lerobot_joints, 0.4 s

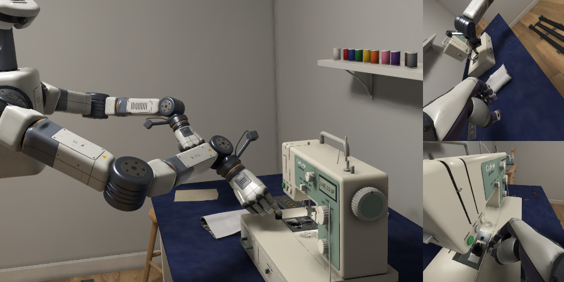R joints 58 23 -64 74 10 -94 144, 723 -234 870, 62 3 -79, 0 -100 -4, 0, tips 15 38 124, 17 54 126, 6 44 67, -10 42 60, -21 41 54. L joints 65 55 -71 97 94 -55 -45, 570 204 895, 17 3 -98, -25 97 -2, 19, tips 15 -30 124, 21 -63 125, 4 -64 125, -13 -64 122, -28 -66 109. Torso joints 674. Base. Camera 328 -1536 1342, 17 96 -20, 98 -19 -5
{"right_j1.pos": 58.3, "right_j2.pos": 23.3, "right_j3.pos": -63.8, "right_j4.pos": 74.0, "right_j5.pos": 9.6, "right_j6.pos": -93.6, "right_j7.pos": 144.1, "right_grip.pos": 0, "right_thumb_x.pos": 14.8, "right_thumb_y.pos": 38.0, "right_thumb_z.pos": 124.3, "right_index_x.pos": 16.8, "right_index_y.pos": 53.9, "right_index_z.pos": 125.9, "right_middle_x.pos": 6.3, "right_middle_y.pos": 43.5, "right_middle_z.pos": 67.4, "right_ring_x.pos": -10.1, "right_ring_y.pos": 41.8, "right_ring_z.pos": 59.8, "right_little_x.pos": -21.3, "right_little_y.pos": 40.6, "right_little_z.pos": 54.3, "left_j1.pos": 65.1, "left_j2.pos": 54.7, "left_j3.pos": -70.7, "left_j4.pos": 96.5, "left_j5.pos": 93.6, "left_j6.pos": -54.8, "left_j7.pos": -44.9, "left_grip.pos": 19, "left_thumb_x.pos": 14.9, "left_thumb_y.pos": -29.8, "left_thumb_z.pos": 124.2, "left_index_x.pos": 21.0, "left_index_y.pos": -63.1, "left_index_z.pos": 125.2, "left_middle_x.pos": 4.2, "left_middle_y.pos": -63.6, "left_middle_z.pos": 125.2, "left_ring_x.pos": -12.8, "left_ring_y.pos": -64.0, "left_ring_z.pos": 121.8, "left_little_x.pos": -27.8, "left_little_y.pos": -66.1, "left_little_z.pos": 109.4, "t1.pos": 673.8, "forward.pos": 0.0, "left.pos": 0.0, "turn_left.pos": 0.0}

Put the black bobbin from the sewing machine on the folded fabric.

{"right_j1.pos": 58.5, "right_j2.pos": 23.3, "right_j3.pos": -64.4, "right_j4.pos": 74.3, "right_j5.pos": 10.0, "right_j6.pos": -93.8, "right_j7.pos": 144.3, "right_grip.pos": 0, "right_thumb_x.pos": 15.2, "right_thumb_y.pos": 42.9, "right_thumb_z.pos": 123.2, "right_index_x.pos": 17.2, "right_index_y.pos": 49.4, "right_index_z.pos": 123.9, "right_middle_x.pos": 6.4, "right_middle_y.pos": 44.5, "right_middle_z.pos": 66.9, "right_ring_x.pos": -10.2, "right_ring_y.pos": 42.0, "right_ring_z.pos": 59.3, "right_little_x.pos": -20.8, "right_little_y.pos": 40.6, "right_little_z.pos": 54.5, "left_j1.pos": 65.1, "left_j2.pos": 54.7, "left_j3.pos": -70.7, "left_j4.pos": 96.5, "left_j5.pos": 93.6, "left_j6.pos": -54.8, "left_j7.pos": -44.9, "left_grip.pos": 19, "left_thumb_x.pos": 14.8, "left_thumb_y.pos": -29.1, "left_thumb_z.pos": 124.4, "left_index_x.pos": 21.0, "left_index_y.pos": -63.1, "left_index_z.pos": 125.2, "left_middle_x.pos": 4.0, "left_middle_y.pos": -64.3, "left_middle_z.pos": 125.2, "left_ring_x.pos": -12.7, "left_ring_y.pos": -64.0, "left_ring_z.pos": 121.7, "left_little_x.pos": -27.9, "left_little_y.pos": -66.1, "left_little_z.pos": 109.4, "t1.pos": 674.1, "forward.pos": 0.0, "left.pos": 0.1, "turn_left.pos": 0.0}
